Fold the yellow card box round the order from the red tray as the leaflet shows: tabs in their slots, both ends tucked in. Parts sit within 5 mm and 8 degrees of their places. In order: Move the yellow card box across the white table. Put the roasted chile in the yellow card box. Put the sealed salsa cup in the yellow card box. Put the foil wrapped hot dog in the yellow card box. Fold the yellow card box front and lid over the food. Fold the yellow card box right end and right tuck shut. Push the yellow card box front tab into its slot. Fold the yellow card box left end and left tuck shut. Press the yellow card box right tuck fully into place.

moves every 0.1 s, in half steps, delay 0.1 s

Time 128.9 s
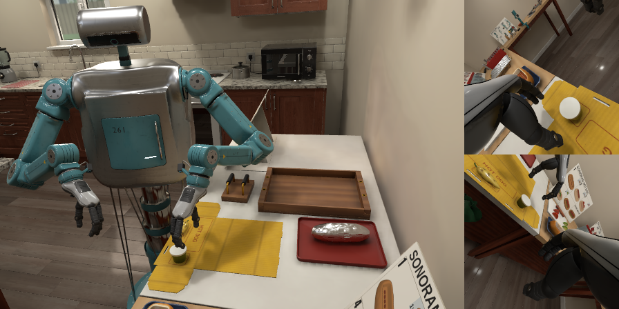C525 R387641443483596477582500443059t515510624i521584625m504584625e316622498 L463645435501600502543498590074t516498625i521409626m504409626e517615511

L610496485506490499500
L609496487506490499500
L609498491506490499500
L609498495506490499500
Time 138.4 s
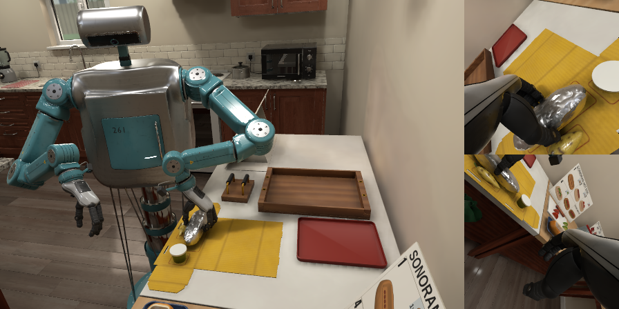C525 R387641443483596477582500443059t515510624i521584625m504584625e316622498 L463662466478597505405478520049t515491624i521427626m504428626e517599491

Lt500501500i500499500m500499500
Lt500501500i500499500m500499500
Lt500501500i500498500m500498500
Lt500502500i500498500m500498500
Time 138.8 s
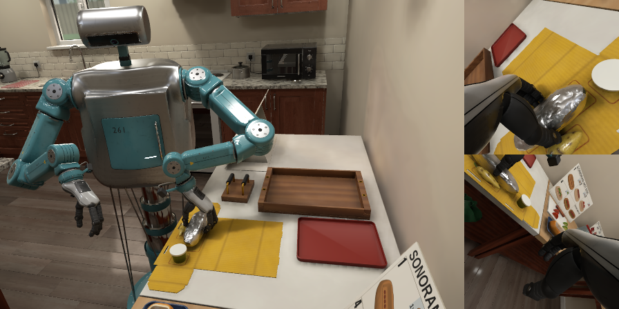C525 R387641443483596477582500443059t515510624i521584625m504584625e316622498 L463662466478597505405478520054t515494624i521425626m504425626e517599491

Lt500503499i500492499m500493499
Lt500502500i500492499m500492499
Lt500499500
Lt500497500i500498500
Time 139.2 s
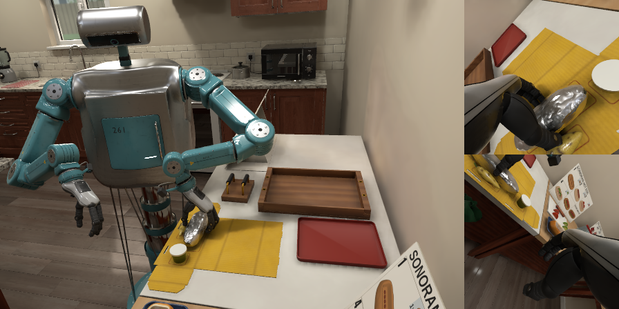C525 R387641443483596477582500443059t515510624i521584625m504584625e316622498 L464662466478597505405477520064t515496624i521417625m504418625e517599491

Lt500495500
Lt500495500
Lt500495500
hold
Lt500496500
